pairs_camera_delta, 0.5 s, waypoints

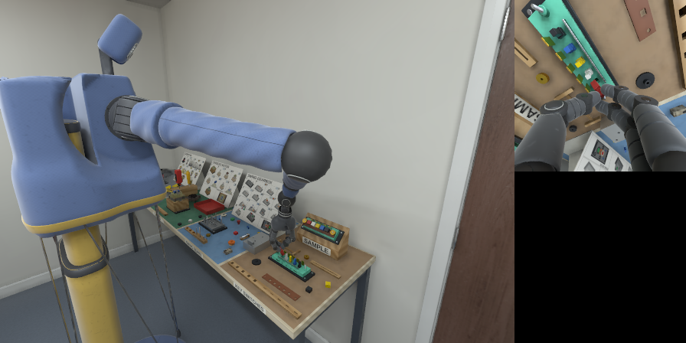R 109 348 1143, -6 89 44, -99 -1 -11, 0, tips 0 -10 175, 15 10 178, -15 2 175. Base. Camera 720, -1 -96 -26

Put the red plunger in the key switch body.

position x=-5 y=+9 z=+3 rotation rx=+0.2 ry=+0.0 rz=-0.2 thumb thumb_x=+0 thumb_y=+11 thumb_z=-5 index index_x=+0 index_y=-14 index_z=-6 middle middle_x=+0 middle_y=-4 middle_z=-2 | base forward=+0 left=+0 turn_left=+0.0
